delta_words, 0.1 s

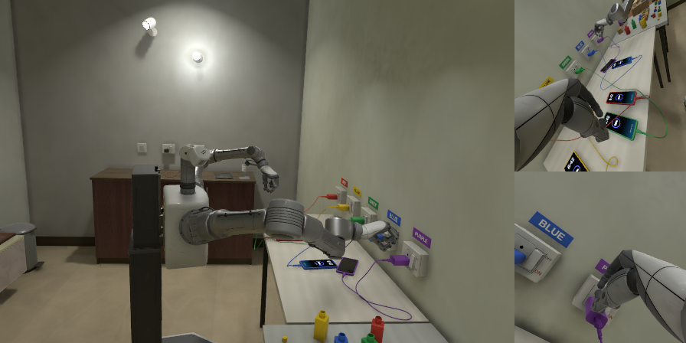R 516 494 1202, 71 71 5, 70 -71 5, 0, tips 18 41 122, 19 61 124, 7 47 80, -11 43 71. L 91 486 1884, 6 100 -6, -72 9 69, 0, tips 18 -40 122, 19 -62 124, 7 -47 80, -11 -44 72. Base. Camera 690, 1 19 98, 100 -4 0

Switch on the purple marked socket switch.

R right 4 down 10 near 46 tipaway 0t500500500i500499500m500500501r500500500 L right 0 open 1t501500500i500501500m500500500r500500500 B500500500
